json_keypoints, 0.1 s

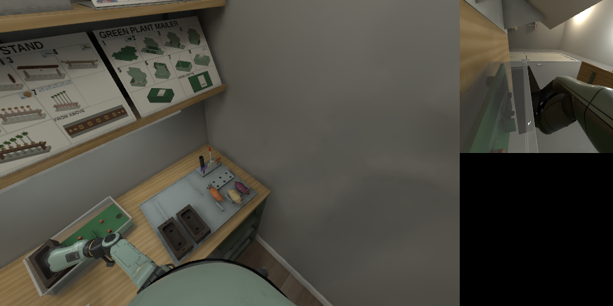R 513 606 113, 58 68 -45, -52 73 44, 0, tips 20 46 148, 31 70 151, 7 52 143, -14 52 67. Base. Camera 108 -21 933, 68 -19 -71, -27 -96 0
{"arm": {"points": [443.5, 524.2, 167.0, 517.7, 598.8, 108.5, 507.3, 613.4, 117.3], "thumb": [20.1, 46.4, 148.3], "index": [31.4, 70.4, 151.0], "middle": [7.3, 52.0, 142.7], "ring": [-13.5, 51.8, 67.0]}, "base": [0.0, 0.0, 0.000]}

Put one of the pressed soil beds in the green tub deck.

{"arm": {"points": [441.1, 524.9, 166.9, 516.6, 598.4, 108.7, 506.4, 613.1, 117.6], "thumb": [26.1, 74.0, 137.0], "index": [25.7, 41.1, 137.2], "middle": [7.0, 50.9, 141.3]}, "base": [0.3, 0.0, 0.000]}
